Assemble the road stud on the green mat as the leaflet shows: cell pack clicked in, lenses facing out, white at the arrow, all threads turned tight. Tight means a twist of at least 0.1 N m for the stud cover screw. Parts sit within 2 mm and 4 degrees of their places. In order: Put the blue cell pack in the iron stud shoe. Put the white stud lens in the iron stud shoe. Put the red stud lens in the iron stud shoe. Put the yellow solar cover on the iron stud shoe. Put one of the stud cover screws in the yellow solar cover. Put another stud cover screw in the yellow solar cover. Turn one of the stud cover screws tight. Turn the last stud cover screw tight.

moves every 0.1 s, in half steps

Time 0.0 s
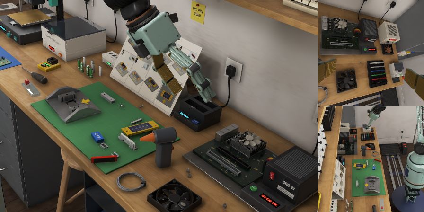C532 R528655508558580488538460416176e392508508

hold
B500502500
B500508500
B500517500
B500526500
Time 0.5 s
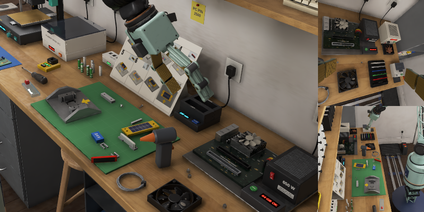C532 R526655510558581488538460416176e390508511

B500534500
B500541500
B500548500
B500554500
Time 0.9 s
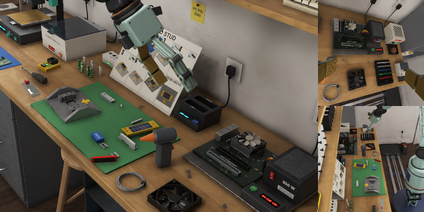C532 R516655522558580488538460416176e380508523

B500559500
B500564500
B501567500
B501569500
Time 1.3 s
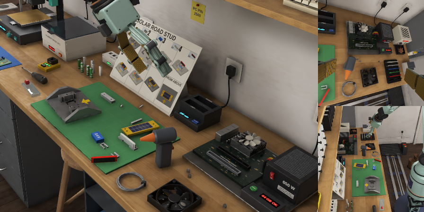C532 R500655542558580488538460416176e363508543

B500570500
B500571500
B500570500
B500568500
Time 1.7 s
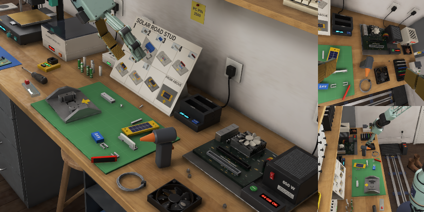C532 R481655564558580488538460416176e345508565

B500564500
B500560500
B500555500
B500549500
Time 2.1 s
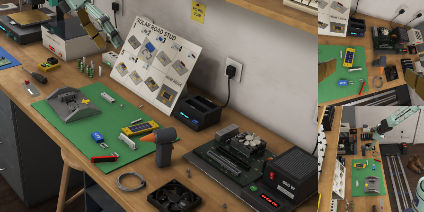C532 R465655584558580488537460416176e328508584

B500542500
B500535500
B500528500
B500519500
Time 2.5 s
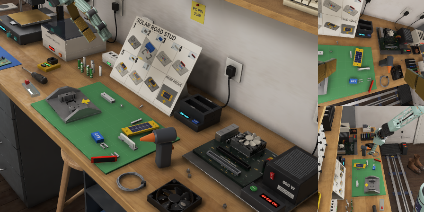C532 R455655595558580488537460416176e318508596

B500510500
hold
hold
hold
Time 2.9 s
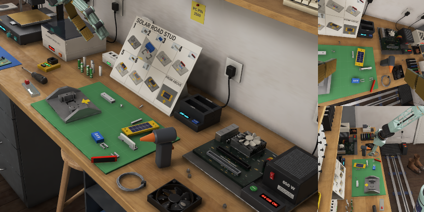C532 R453655597558580488537460416176e317508598

hold
hold
R498530494507518503460
R496562486515538505460
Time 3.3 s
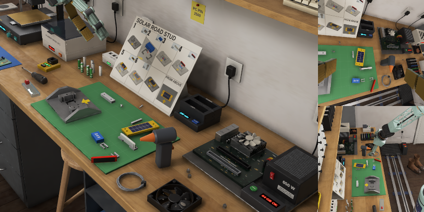C532 R453657596557581487534462414176e319508598

R498582482518548505460
R493580481517550504460
R491578482514550503460
R494582483514550503460
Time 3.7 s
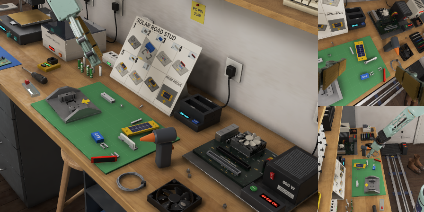C532 R452673593549585479503474403136e334513601

R494584483513552501460
R494584483511552498460
R494584483508550497460
R493584481507550496460
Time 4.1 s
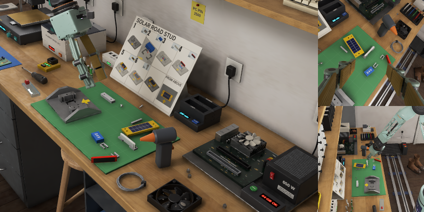C532 R451691589540587469467482407083e352520604

R493584481506552491461
R494586483505552490500
R493586481504550488500
R493586481503550486500
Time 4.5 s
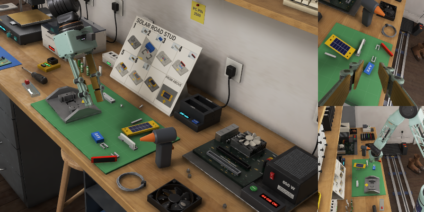C532 R450708585533586460435490425044e370530609

R493588481502550485500
R495586482503548482500
R496562486500534486500
R497528495500516493500
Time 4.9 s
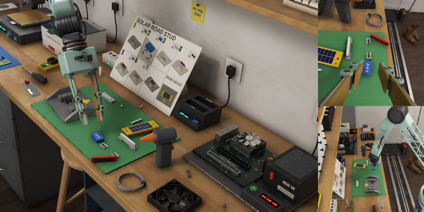C532 R449725581528583452414499449044e386543614

R498502501
hold
hold
hold
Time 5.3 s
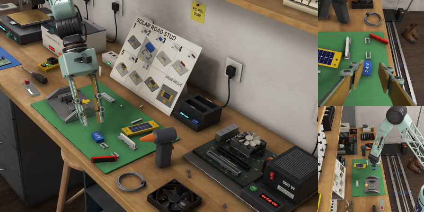C532 R449725581528583452413500451044e387544615

R508520497
R515540498
R520550494
R516540495
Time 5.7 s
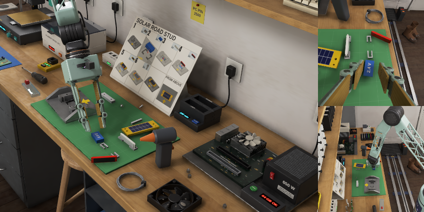C532 R451732581527583451413500451044e393549615

R512532490499500498500
R510528486
R507516489
R503506493
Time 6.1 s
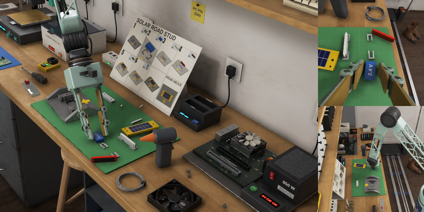C532 R453738578527583451413500451044e398554614

hold
hold
R500500500500500500460
R500500500500500500460
